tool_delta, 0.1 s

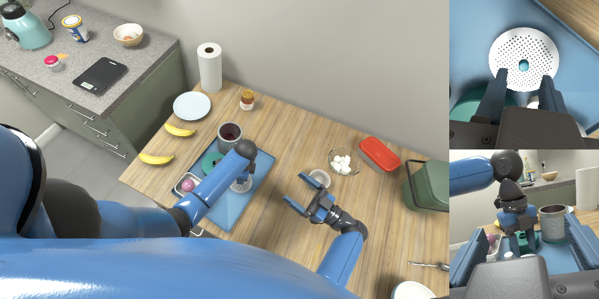R 236 704 255, -78 -13 61, 62 -1 78, 94. L 68 846 352, 0 100 1, -18 1 -98, 40. Base. Camera 917, 0 87 49, 100 0 0

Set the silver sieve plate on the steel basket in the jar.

R500500500 L500500508500501500500 B500500500
